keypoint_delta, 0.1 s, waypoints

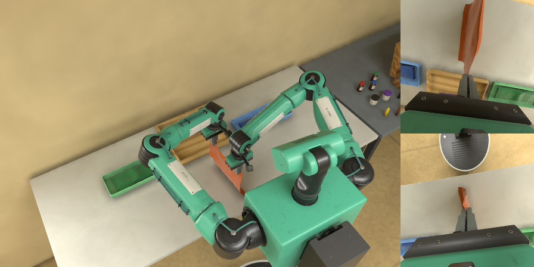R 135 1348 911, 1 100 1, -85 2 -52, 2. L 32 1348 1071, 0 100 0, -85 0 -53, 2. Base. Camera 1566, -2 77 64, 100 2 0

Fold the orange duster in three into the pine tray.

R506464507496501499505501501 L499464499504501503496501498
